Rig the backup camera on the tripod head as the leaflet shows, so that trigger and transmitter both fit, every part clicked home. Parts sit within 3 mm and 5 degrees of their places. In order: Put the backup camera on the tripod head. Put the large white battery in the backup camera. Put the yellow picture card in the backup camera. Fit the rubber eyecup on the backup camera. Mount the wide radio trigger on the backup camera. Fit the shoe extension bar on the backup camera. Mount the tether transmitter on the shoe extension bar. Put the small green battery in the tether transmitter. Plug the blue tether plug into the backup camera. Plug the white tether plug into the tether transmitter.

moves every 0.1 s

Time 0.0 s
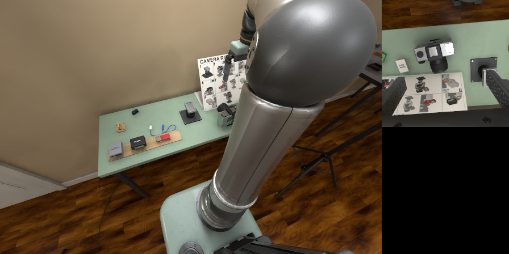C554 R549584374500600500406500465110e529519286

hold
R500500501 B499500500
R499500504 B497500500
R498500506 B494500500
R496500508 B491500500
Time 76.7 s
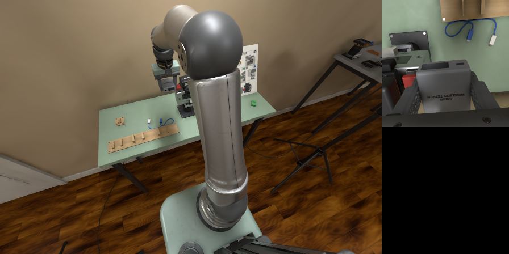C554 R473613392497600508406499465058e508527307

R497500506
R497500506
R498500505
R498500505501500500500
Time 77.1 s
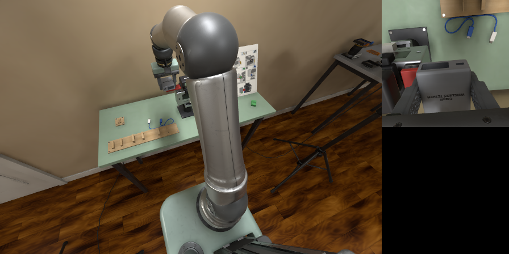C554 R472613394497600508406500465058e507528309

R497500506
R497500506502500500500
R497500507
R499500501500500500500
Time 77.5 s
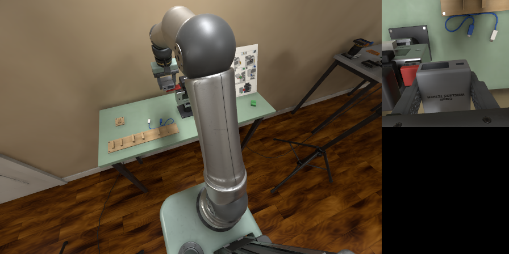C554 R472613395497600508406500465058e507529311

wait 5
R500500500
hold
hold
hold
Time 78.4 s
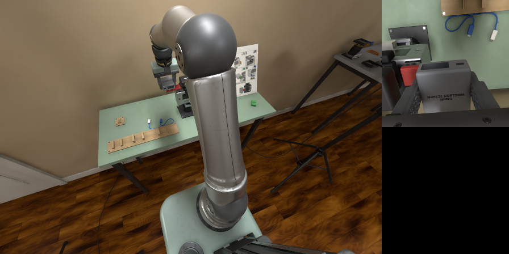C554 R472613395497600508406500465058e507528310

R500500500500500500512
hold
hold
hold
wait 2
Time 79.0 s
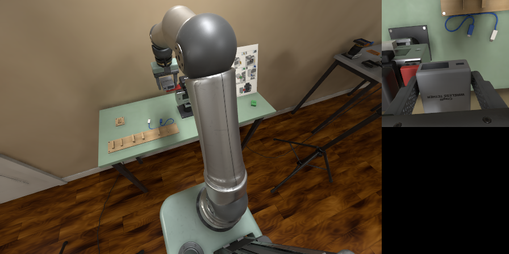C554 R472613395497600508406500465070e507528310

R504497487
R510494474
R518491467501501500500
R526495469501502500500
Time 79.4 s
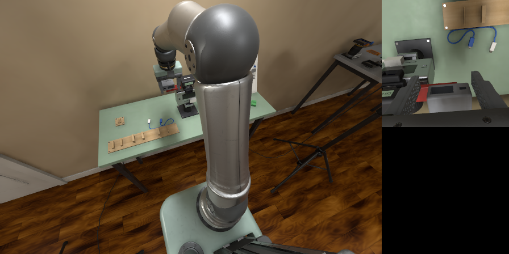C554 R478610384497600509406500466070e511524301

R537503484500504500500
R546511502500506500500
R549516512500507500500
R549517513500507500500
